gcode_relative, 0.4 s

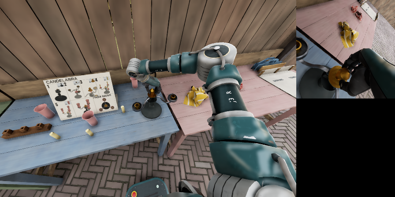R 588 -165 212, 0 1 -100, 10 -100 -1, 25, tips 12 28 123, 21 69 125, 4 66 124, -13 65 121, -28 66 109. Base. Camera 130 -21 661, 66 -17 -74, -25 -97 0

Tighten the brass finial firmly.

G91 G1 X1.3 Y0.1 Z-1.0 A-0.2 B0.0 C-49.4 S9.5
